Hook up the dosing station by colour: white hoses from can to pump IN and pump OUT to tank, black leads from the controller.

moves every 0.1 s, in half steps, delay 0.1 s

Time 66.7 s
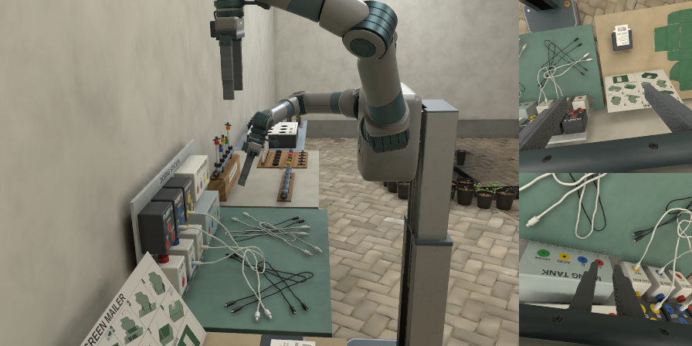C518 R478666720464589472515476404025e546601808 L484547544500600500489500401128e562512530

R562522628512478517500
R564522628512478519500
R562522628512476521500
R562524626512474521500
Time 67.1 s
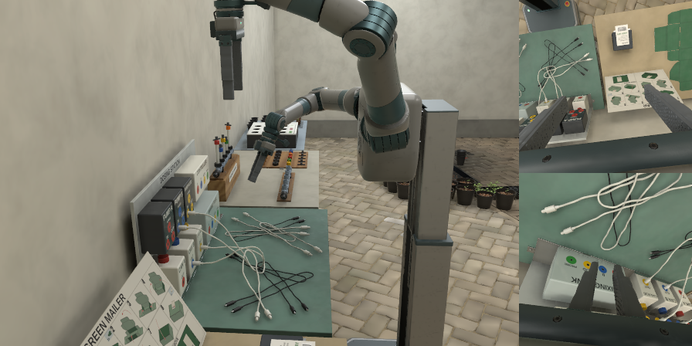C518 R488670742459587474529485405025e570599820 L484547544500600500489500401128e562512530

R562524624513474523500
R559524616510474521500
R551520603508478519500
R536514577508484515500
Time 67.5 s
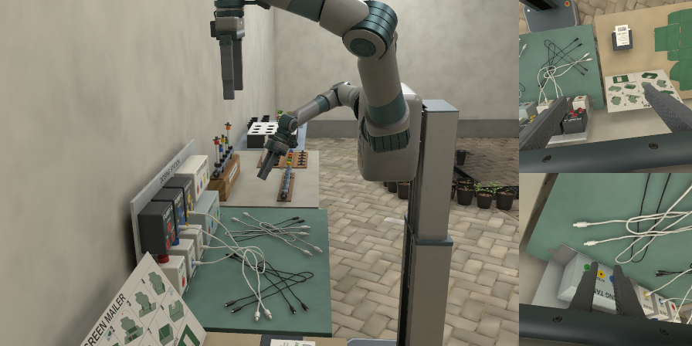C518 R498674762452583472544495410025e595595826 L484547544500600500489500401128e562512530

R521508546505490510500
R510502519
hold
hold
